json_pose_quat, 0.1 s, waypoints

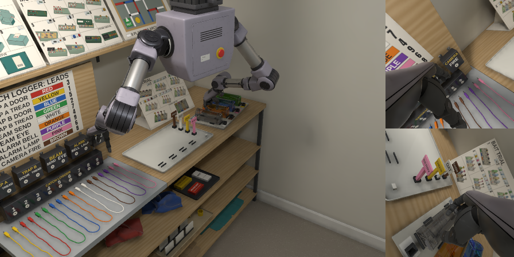R 282 -389 118, 1 -32 -95, 81 56 -18, 22, tips 15 21 124, 23 72 125, 5 44 74, -11 40 66, -27 37 60. L 246 377 204, 0 0 -100, -100 0 0, 96, tips 15 12 123, 26 -105 124, 5 -106 125, -16 -106 122, -40 -102 103. Base. Camera -1073 1016 1060, 65 -59 -49, -68 -73 -2
{"right": {"position": [0.282, -0.389, 0.118], "rotation": [0.078, 0.448, 0.880, -0.141], "gripper": 0.022, "thumb": [0.015, 0.021, 0.124], "index": [0.023, 0.072, 0.125], "middle": [0.005, 0.044, 0.074], "ring": [-0.011, 0.040, 0.066], "little": [-0.027, 0.037, 0.060]}, "left": {"position": [0.246, 0.377, 0.204], "rotation": [0.000, 0.707, -0.707, 0.000], "gripper": 0.096, "thumb": [0.015, 0.012, 0.123], "index": [0.026, -0.105, 0.124], "middle": [0.005, -0.106, 0.125], "ring": [-0.016, -0.106, 0.122], "little": [-0.040, -0.102, 0.103]}, "base": [0.000, 0.000, 0.000]}

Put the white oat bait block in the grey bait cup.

{"right": {"position": [0.260, -0.346, 0.114], "rotation": [0.136, 0.290, 0.946, -0.056], "thumb": [0.015, 0.020, 0.124], "ring": [-0.012, 0.040, 0.066]}}
